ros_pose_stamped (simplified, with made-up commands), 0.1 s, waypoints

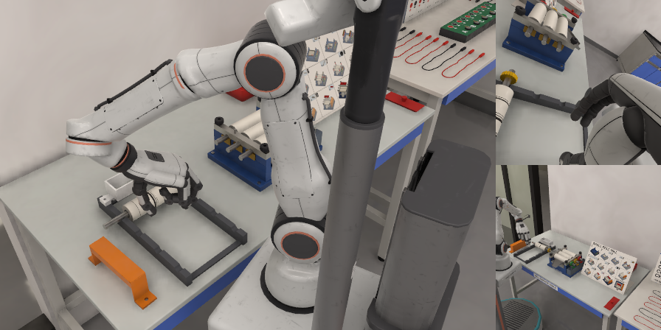R 414 -1 941, 0 -2 -100, -57 -82 2, 57, tips 22 27 176, 33 105 178, 9 106 177, -14 57 94, -30 56 84. Base. Camera -194 654 1762, 40 -67 -63, -86 -51 0
pose: {position: {x: 0.4140, y: -0.0010, z: 0.9405}, orientation: {x: 0.953, y: -0.301, z: 0.001, w: 0.012}}
gripper: {position: 0.0568}
thumb: {thumb_x: 0.0216, thumb_y: 0.0274, thumb_z: 0.1764}
index: {index_x: 0.0333, index_y: 0.1053, index_z: 0.1781}
middle: {middle_x: 0.0089, middle_y: 0.1058, middle_z: 0.1774}
ring: {ring_x: -0.0138, ring_y: 0.0566, ring_z: 0.0939}
little: {little_x: -0.0300, little_y: 0.0557, little_z: 0.0845}
base: {forward: 0.0000, left: 0.0000, turn_left: 0.000}

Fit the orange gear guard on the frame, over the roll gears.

pose: {position: {x: 0.4503, y: 0.1324, z: 0.9177}, orientation: {x: 0.991, y: -0.134, z: 0.000, w: 0.001}}
little: {little_x: -0.0304, little_y: 0.0554, little_z: 0.0846}
base: {forward: 0.0002, left: 0.0000, turn_left: 0.000}
